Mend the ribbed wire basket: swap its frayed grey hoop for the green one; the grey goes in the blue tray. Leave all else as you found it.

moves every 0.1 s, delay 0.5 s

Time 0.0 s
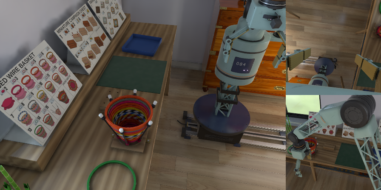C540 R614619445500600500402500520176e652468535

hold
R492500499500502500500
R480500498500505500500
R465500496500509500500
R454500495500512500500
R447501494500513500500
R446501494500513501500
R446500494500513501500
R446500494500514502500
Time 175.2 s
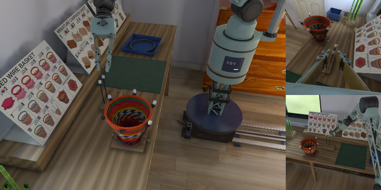C540 R455653488500571429400500500026e540514569

R500512488
R500515486
R500513489
R500507494
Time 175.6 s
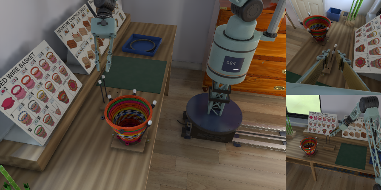C540 R455653488499571429400500501027e540514569

R500503497
hold
R500500500500500500473
hold
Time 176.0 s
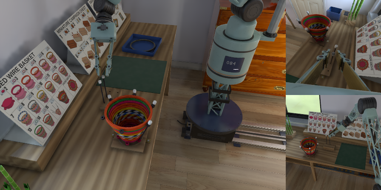C540 R455658483500571429400500500027e538518565

hold
hold
hold
hold
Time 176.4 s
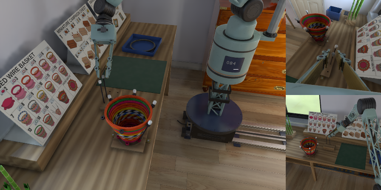C540 R455659482500571429400500500026e538518565

hold
hold
R501491501
R503481502
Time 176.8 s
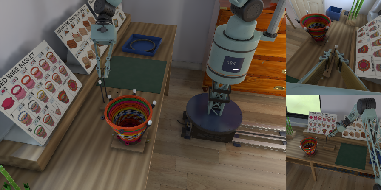C540 R455659482500571429400500500013e538518565

R504474502
R503474501
R501476500
R500479501
R500489500
hold
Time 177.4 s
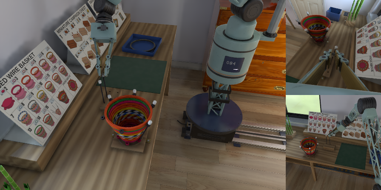C540 R455654483499571429400499501013e541514566

hold
hold
R499488500
R499474500
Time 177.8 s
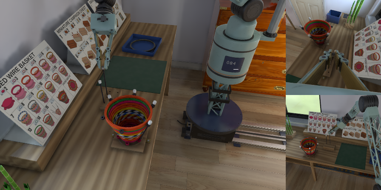C540 R456644483499571430400500500013e545510567

R500459501
R500453499
R500449496500501499500
R499450491501502499500
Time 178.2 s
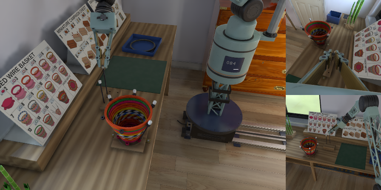C540 R456643483500570429400500500013e545509567

R497453481501504498500
R495459471502507497500
R493470461503511496500
R492480454503514496500
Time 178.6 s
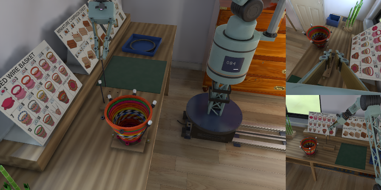C540 R456624482499571430400500502013e553501568

R492489450503515497500
R492495449503515497500
R492498448503516497500
R491500447503516497500
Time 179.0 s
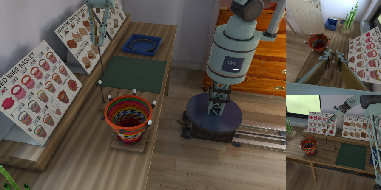C540 R454607474497574432400504509013e560496563

R491499447503516497500
R491499447504516497500
R491500447504515497500
R492500447503515497500
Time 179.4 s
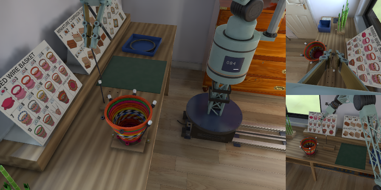C540 R451603453489578439405510530013e562499550

R491500448503515497500
R492501450503514497500
R497510461502511498500
R502520474500508499500
